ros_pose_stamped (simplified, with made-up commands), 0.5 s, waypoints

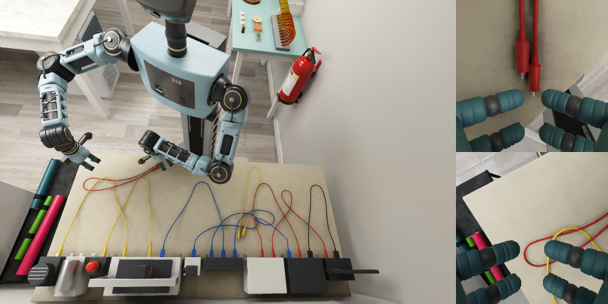R 443 -241 102, -1 0 -100, -2 100 0, 20, tips 19 -18 109, 19 18 109, -19 18 109, -19 -18 109. L 256 -2 19, -11 6 -99, -47 -88 0, 14, tips 19 15 108, 19 -14 107, -19 -14 107, -19 14 107. Base. Camera 561 359 984, -46 -9 -88, -43 89 13
right_pose: {position: {x: 0.4434, y: -0.2412, z: 0.1015}, orientation: {x: 0.012, y: -1.000, z: 0.000, w: 0.003}}
right_gripper: {position: 0.0198}
right_thumb: {thumb_x: 0.0186, thumb_y: -0.0177, thumb_z: 0.1090}
right_index: {index_x: 0.0186, index_y: 0.0182, index_z: 0.1091}
right_middle: {middle_x: -0.0186, middle_y: 0.0181, middle_z: 0.1093}
right_ring: {ring_x: -0.0186, ring_y: -0.0183, ring_z: 0.1089}
left_pose: {position: {x: 0.2560, y: -0.0020, z: 0.0192}, orientation: {x: -0.969, y: 0.241, z: 0.058, w: 0.015}}
left_gripper: {position: 0.0135}
left_thumb: {thumb_x: 0.0185, thumb_y: 0.0153, thumb_z: 0.1078}
left_index: {index_x: 0.0186, index_y: -0.0144, index_z: 0.1073}
left_middle: {middle_x: -0.0186, middle_y: -0.0145, middle_z: 0.1073}
left_ring: {ring_x: -0.0186, ring_y: 0.0144, ring_z: 0.1071}
base: {forward: 0.0000, left: 0.0000, turn_left: 0.000}

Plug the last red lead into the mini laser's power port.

right_pose: {position: {x: 0.4435, y: -0.2411, z: 0.1014}, orientation: {x: 0.012, y: -1.000, z: 0.000, w: 0.003}}
right_gripper: {position: 0.0203}
right_thumb: {thumb_x: 0.0186, thumb_y: -0.0175, thumb_z: 0.1090}
right_index: {index_x: 0.0186, index_y: 0.0188, index_z: 0.1089}
right_middle: {middle_x: -0.0186, middle_y: 0.0181, middle_z: 0.1094}
right_ring: {ring_x: -0.0186, ring_y: -0.0184, ring_z: 0.1095}
left_pose: {position: {x: 0.2518, y: -0.0018, z: -0.0061}, orientation: {x: -0.968, y: 0.242, z: 0.062, w: 0.015}}
left_gripper: {position: 0.0180}
left_thumb: {thumb_x: 0.0185, thumb_y: 0.0168, thumb_z: 0.1088}
left_index: {index_x: 0.0186, index_y: -0.0167, index_z: 0.1087}
left_middle: {middle_x: -0.0186, middle_y: -0.0168, middle_z: 0.1088}
left_ring: {ring_x: -0.0186, ring_y: 0.0166, ring_z: 0.1085}
base: {forward: -0.0002, left: 0.0001, turn_left: 0.000}
